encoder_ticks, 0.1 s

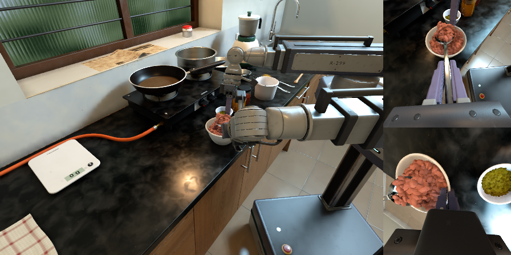R joints 15 10 10 20 -87 8, 488 -206 884, 14 31 -94, -38 -86 -34, 3. L joints -3 35 44 47 -90 93, 518 -34 947, -4 -74 -68, -100 2 4, 12. Torso joints 618. Camera 666 475 1360, -4 -80 -60, -100 8 -3
2222,10,10,2274,1058,2141,3,2009,35,44,2588,1025,3110,12,618

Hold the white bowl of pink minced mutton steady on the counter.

2221,10,10,2273,1058,2142,0,2020,35,44,2607,1020,3100,0,618
